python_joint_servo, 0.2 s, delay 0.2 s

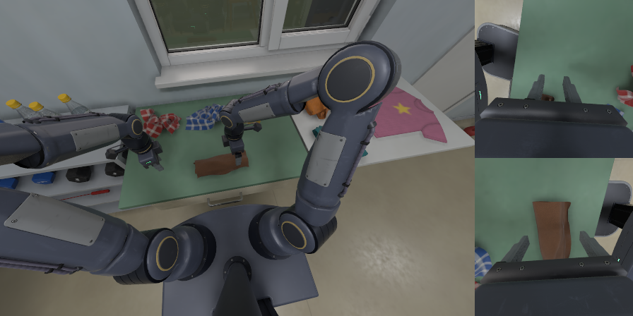R joints -20 33 7 111 -29 50 -49, 394 -64 851, 0 0 -100, -99 -10 0, 100. L joints -5 15 -6 117 -24 50 -60, 381 244 872, 0 0 -100, 97 26 0, 36. Torso joints 435. Base. Head -10 60. Camera 38 -11 1432, 49 -9 -87, -18 -98 0
right.servo_j([-0.357, 0.569, 0.114, 1.929, -0.499, 0.874, -0.847])
right.gripper.move(0.100)
left.servo_j([-0.085, 0.265, -0.105, 2.041, -0.426, 0.878, -1.045])
left.gripper.move(0.036)
torso.move(0.435)
base.move(0.000, 0.000, 0.000)
head.move(-0.178, 1.051)

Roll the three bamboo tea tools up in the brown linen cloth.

right.servo_j([-0.452, 0.710, 0.112, 1.837, -0.504, 0.856, -0.721])
right.gripper.move(0.097)
base.move(0.000, 0.000, -0.001)
